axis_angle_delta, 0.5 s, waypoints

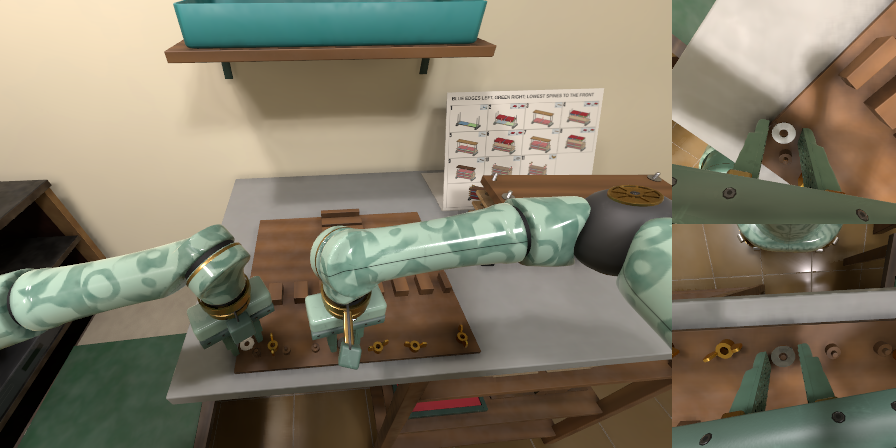R 392 -14 27, -1 0 -100, -25 97 0, 30. L 395 156 20, -1 0 -100, 57 -82 -1, 32. Base. Head 0 42. Camera 161 0 503, 74 0 -67, 0 -100 0

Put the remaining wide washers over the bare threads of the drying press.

right position: 0.0 0.0 0.6; rotation: 0.14 0.99 -0.02 0.1; gripper: 0.0
left position: 0.0 0.0 0.5; rotation: -0.32 0.28 -0.90 0.6; gripper: 0.0
base: 0.0 0.0 0.0
